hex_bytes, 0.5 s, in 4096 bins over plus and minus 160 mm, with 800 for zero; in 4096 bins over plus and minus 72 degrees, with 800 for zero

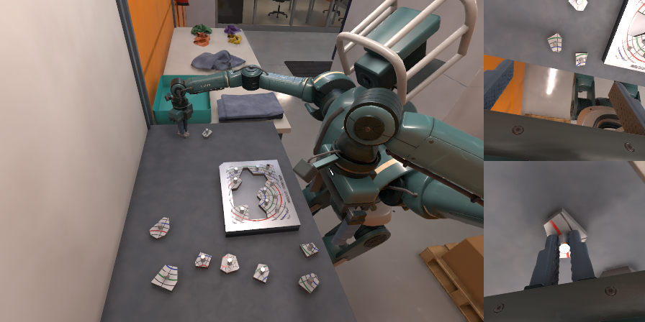R -231 661 915, -1 100 -1, 46 1 89, 13. L 183 369 273, 0 100 0, -13 0 99, 110. Base. Camera 693, 4 68 74, 100 -6 0

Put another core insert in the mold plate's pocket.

7F87FC6E2800800800FFF800800800800800800000800800800
